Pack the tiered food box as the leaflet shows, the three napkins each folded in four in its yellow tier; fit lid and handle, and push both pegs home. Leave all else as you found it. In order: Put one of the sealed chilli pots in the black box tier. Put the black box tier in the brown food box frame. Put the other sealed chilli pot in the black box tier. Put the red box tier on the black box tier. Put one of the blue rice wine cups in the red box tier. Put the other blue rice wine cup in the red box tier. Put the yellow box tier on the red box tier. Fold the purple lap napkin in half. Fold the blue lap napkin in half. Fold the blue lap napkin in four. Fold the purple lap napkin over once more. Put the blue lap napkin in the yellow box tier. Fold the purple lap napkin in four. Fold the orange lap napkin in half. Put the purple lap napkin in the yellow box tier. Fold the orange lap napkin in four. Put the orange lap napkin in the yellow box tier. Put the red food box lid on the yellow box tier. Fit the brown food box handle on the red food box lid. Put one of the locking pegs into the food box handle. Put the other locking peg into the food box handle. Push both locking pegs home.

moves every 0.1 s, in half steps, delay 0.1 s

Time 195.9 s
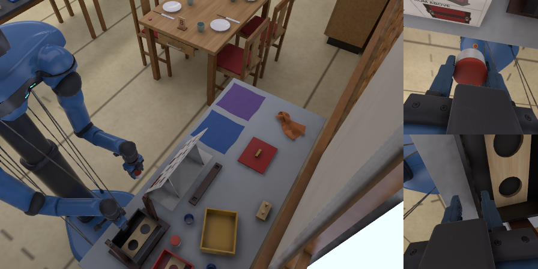C555 R402853358502600500576498435034e319795363 L418836418500600500444500417050e354795463

R460470469499532498509 L478508426
R460470469501530497500 L478508419
R461470470498530497503 L478510419498498501500
R461470470498532497500 L478510419
R460470469499532496503 L478508419
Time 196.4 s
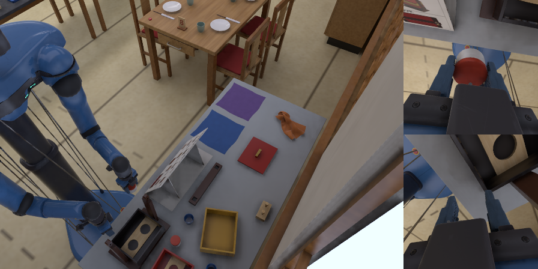C555 R391844350505600497553495415046e308796364 L412839398500600500444501417050e364796458

R462468468499530496500 L478508419
R465466465499530496500 L477508417
R471464459498530494500 L477508417
R476462456499530491504 L478508419
R483458452501528490500 L482510418500498500500
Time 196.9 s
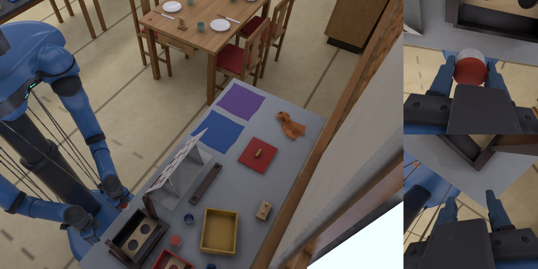C555 R381835340510599495525492403053e300796366 L405841375500600500444500417050e372796444

R488456448500528488500 L488510419
R490454444498528487500 L504514426
R490454444500528486504 L520518432
R491452446500528486500 L531518441
R493452445498526487500 L537518451
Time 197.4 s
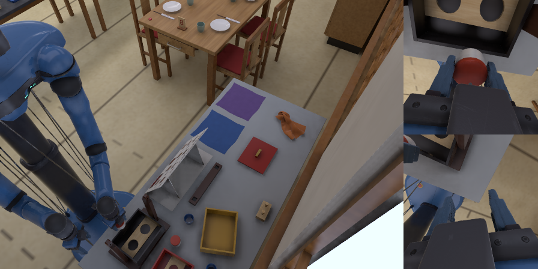C555 R377822325521597491497492400057e301796367 L406846354500600501445501416050e378792427

R493452445498526487500 L541520456
R490454444500528486504 L541520456
R490454444500528486500 L535526463
R489452443500528486500 L526536471
R489452443500528486500 L515540483
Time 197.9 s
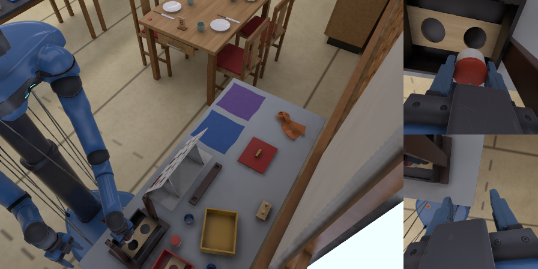C555 R375810311530594485473493404061e305796365 L415852343500600501445501416050e383787416

R490452444498528487504 L507540493
R491456451498526487500 L503538498
R492460455500522488500 L500532500
R492468462499518491500 L498526501
R494478473498514494500 L498518501
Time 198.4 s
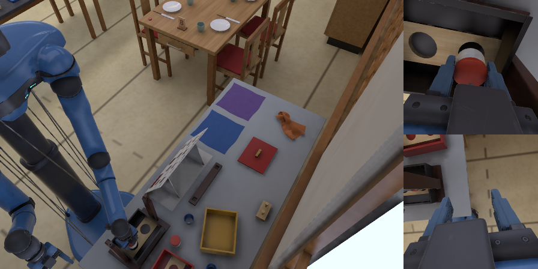C555 R372797295538589476448499415065e312796357 L417864341500600500445500416050e386784411

R498488487 L500508500
R498496497
R498500501500500500500
hold
hold
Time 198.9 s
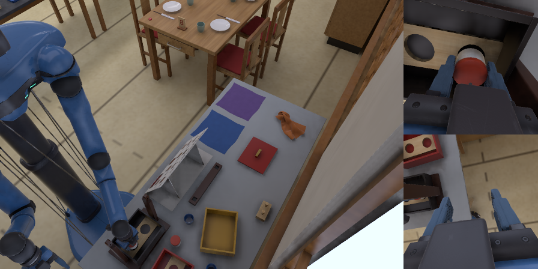C555 R371795292538588473444500417065e313796356 L417866341500600500445500416050e386783410

hold
L500502500
L500504500
L499506498
L499506498
L500506500
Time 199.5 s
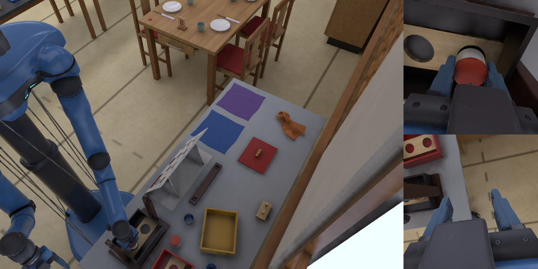C555 R371795293538588473444499417065e312796356 L417867340500600500445500416050e386783410

L500506500
L500506500
L500506500
L500506500
L500506500
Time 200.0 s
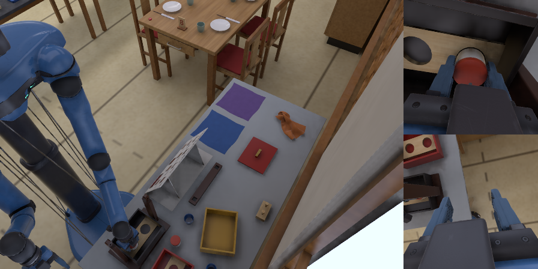C555 R371795293538588473444499417065e312796356 L417869340500600500445500416050e387782409

L500506500
L500506500
L500506500
L500508500
L501510502
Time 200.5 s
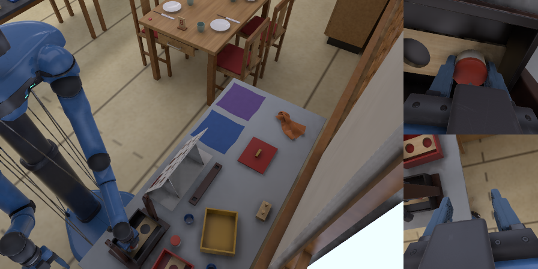C555 R371795293538588473444499417065e312796356 L417871340500600500445500416050e387782408

L500498500
hold
hold
hold
hold
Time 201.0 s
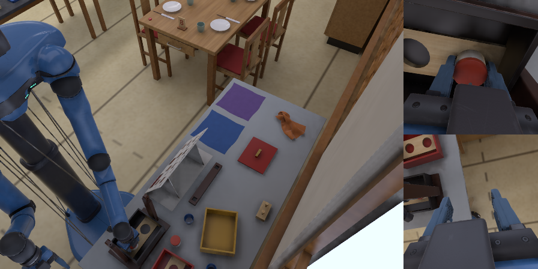C555 R371795292538588473444500417065e312796356 L417871340500600500445500416050e387782408

hold
L499500503500500500510
L500500500500500500507
L500500500
hold
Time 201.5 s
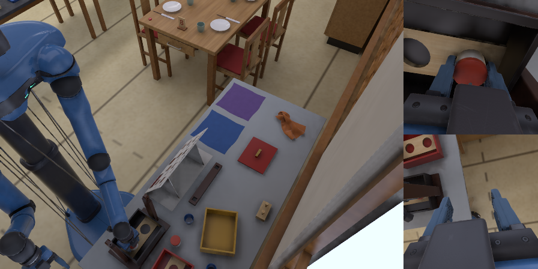C555 R371795293538588473444499417065e312796356 L417871340500600500445500416050e387782408

hold
hold
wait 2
L500488500
L500476500
L500466500
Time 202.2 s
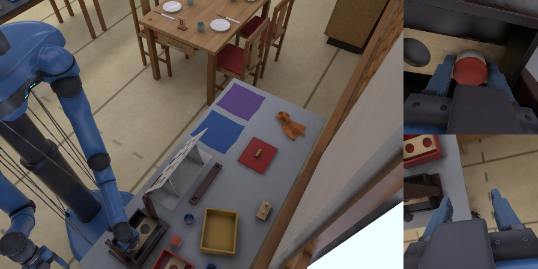C555 R371795293538588473444499417065e312796356 L417870340500600500445500416057e387782409

L498458501
L498452504
L495448511
L484452527
L473460546
